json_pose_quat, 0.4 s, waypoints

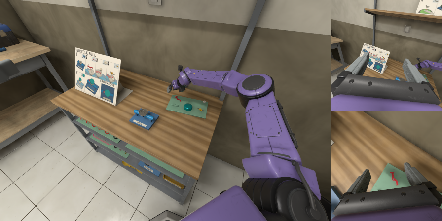R 736 -398 91, 60 -4 -80, -6 -100 0, 94. L 518 200 482, 87 -49 -7, -49 -87 -3, 94. Base. Head -25 46. Camera 124 -34 611, 63 -30 -72, -43 -90 0
{"right": {"position": [0.736, -0.398, 0.091], "rotation": [0.010, 0.947, -0.031, 0.319], "gripper": 0.094}, "left": {"position": [0.518, 0.200, 0.482], "rotation": [0.164, 0.705, -0.196, 0.662], "gripper": 0.094}, "base": [0.000, 0.000, 0.000], "head": [-0.443, 0.797]}

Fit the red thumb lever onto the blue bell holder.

{"right": {"position": [0.739, -0.399, 0.082], "rotation": [0.012, 0.947, -0.031, 0.319]}, "left": {"position": [0.517, 0.199, 0.482], "rotation": [0.165, 0.704, -0.196, 0.662]}}
